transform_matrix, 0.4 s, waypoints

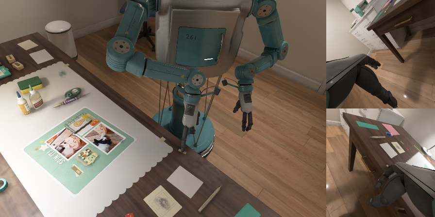R 463 -38 765, -14 18 -97, 91 -37 -20, 76, tips 20 5 124, 20 46 120, 9 148 107. L 330 207 695, 0 0 -100, -98 -18 0, 96, tips 15 12 123, 21 -106 124, 4 -106 125. Camera 1095 -197 1498, -72 4 -69, 1 100 4
right matrix: 0.401 0.906 -0.138 0.463 0.909 -0.374 0.184 -0.038 0.115 -0.200 -0.973 0.765; gripper: 0.076; thumb: 0.020 0.005 0.124; index: 0.020 0.046 0.120; middle: 0.009 0.148 0.107
left matrix: 0.175 -0.985 0.001 0.330 -0.985 -0.175 -0.002 0.207 0.003 -0.001 -1.000 0.695; gripper: 0.096; thumb: 0.015 0.012 0.123; index: 0.021 -0.106 0.124; middle: 0.004 -0.106 0.125

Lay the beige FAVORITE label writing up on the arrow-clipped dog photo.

right matrix: 0.409 0.901 -0.141 0.452 0.904 -0.380 0.197 -0.027 0.124 -0.208 -0.970 0.763; gripper: 0.075; thumb: 0.020 0.006 0.125; index: 0.020 0.045 0.119; middle: 0.007 0.146 0.110
left matrix: 0.175 -0.985 0.001 0.330 -0.985 -0.175 -0.003 0.207 0.003 -0.001 -1.000 0.695
